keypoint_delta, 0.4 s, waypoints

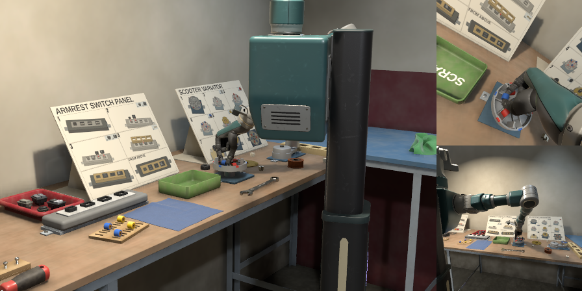R 24 449 1899, -8 99 -11, -81 0 59, 2, tips 15 35 124, 16 59 126, 7 45 65, -10 42 57, -22 41 52. Base. Camera 515, 0 21 98, 100 0 0

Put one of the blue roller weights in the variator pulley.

R500504500497501503504501498t501508498i501492498m500500500r500500500l500500500
